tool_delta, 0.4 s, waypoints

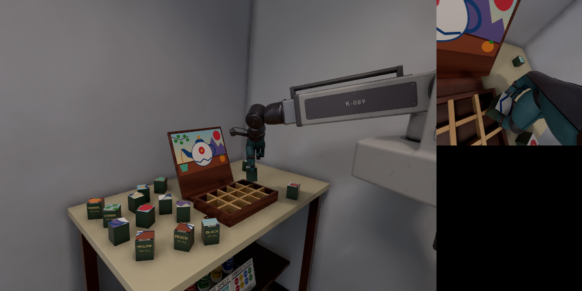R 145 290 916, 8 99 -11, 7 10 99, 37, tips 15 18 122, 24 70 123, 6 70 123, -8 28 65, -17 31 57. Base. Camera 390, 1 22 98, 100 -4 0

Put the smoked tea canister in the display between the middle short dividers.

R506413507503504553485t501511498i499494499m500495499r500500499l500500501 B500500500
